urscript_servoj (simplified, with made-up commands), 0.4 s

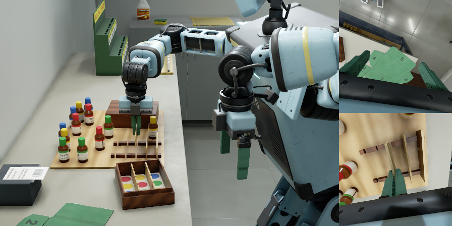R joints 109 51 -100 112 86 -81 -19, 449 -243 85, 1 0 -100, -98 18 -1, 3. L joints 30 126 -3 127 124 -76 29, 313 399 283, 0 0 -100, 0 100 0, 110. Torso joints 463. Base. Camera 617 1297 761, -17 -92 -37, -98 18 0
right: servoj([1.9023, 0.8952, -1.7409, 1.9553, 1.4950, -1.4062, -0.3249])
right: rq_move(249)
left: servoj([0.5302, 2.2003, -0.0585, 2.2247, 2.1680, -1.3306, 0.4996])
left: rq_move(0)
set_torso([0.463])
set_base([0.000, 0.000, 0.0000])

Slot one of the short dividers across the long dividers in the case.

right: servoj([2.0020, 0.7567, -1.6951, 1.9424, 1.6078, -1.4926, -0.0059])
right: rq_move(255)
left: servoj([0.5361, 2.2017, -0.0581, 2.2255, 2.1707, -1.3328, 0.4996])
set_torso([0.462])
